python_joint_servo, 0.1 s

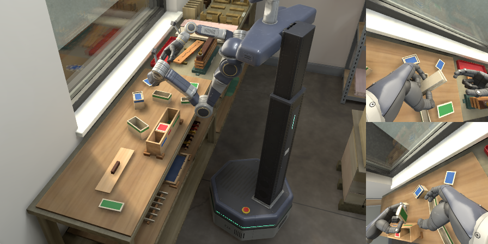R joints 8 61 -55 63 82 -63 67, 554 142 1028, -43 85 -31, 78 18 -60, 56, tips 15 11 125, 23 82 125, 7 83 125, -10 41 66, -22 39 60. L joints 23 28 9 104 37 -108 48, 496 250 1008, 14 -83 -54, -76 -44 48, 20, tips 17 -22 106, 17 -70 107, 6 -45 64, -10 -41 58, -22 -41 52. Torso joints 601. Base. Camera -696 1473 2117, 50 -58 -64, -77 -64 -2
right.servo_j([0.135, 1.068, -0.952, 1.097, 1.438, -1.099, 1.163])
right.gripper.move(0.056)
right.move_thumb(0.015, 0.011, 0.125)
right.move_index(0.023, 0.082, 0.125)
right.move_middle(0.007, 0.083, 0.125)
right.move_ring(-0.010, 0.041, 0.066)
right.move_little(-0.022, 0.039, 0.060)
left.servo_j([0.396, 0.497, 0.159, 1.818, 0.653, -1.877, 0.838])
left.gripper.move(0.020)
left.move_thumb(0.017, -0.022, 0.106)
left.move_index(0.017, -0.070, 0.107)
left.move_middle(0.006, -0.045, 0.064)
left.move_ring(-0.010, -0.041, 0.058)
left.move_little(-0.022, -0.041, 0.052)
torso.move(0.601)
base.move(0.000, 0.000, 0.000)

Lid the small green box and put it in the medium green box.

right.servo_j([0.118, 1.014, -0.916, 1.096, 1.475, -1.043, 1.225])
right.move_little(-0.021, 0.039, 0.059)
left.servo_j([0.357, 0.457, 0.207, 1.808, 0.727, -1.820, 0.941])
left.gripper.move(0.005)
left.move_thumb(0.016, -0.024, 0.105)
left.move_index(0.018, -0.065, 0.106)
left.move_little(-0.021, -0.041, 0.052)
